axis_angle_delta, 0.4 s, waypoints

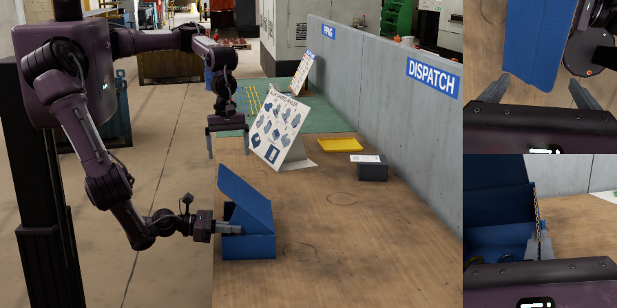R 484 -93 98, 99 0 -11, 0 -100 -1, 2. L 463 75 268, 4 -11 -99, -99 -13 -2, 100. Base. Camera 516 -1310 759, -3 94 -34, 100 2 -4

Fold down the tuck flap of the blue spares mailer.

right position: 0.0 -0.2 0.0; rotation: 0.27 -0.93 -0.25 0.5; gripper: 0.0
left position: 3.4 -7.5 -2.5; rotation: 0.57 0.54 -0.62 10.0
base: 0.0 0.0 0.0
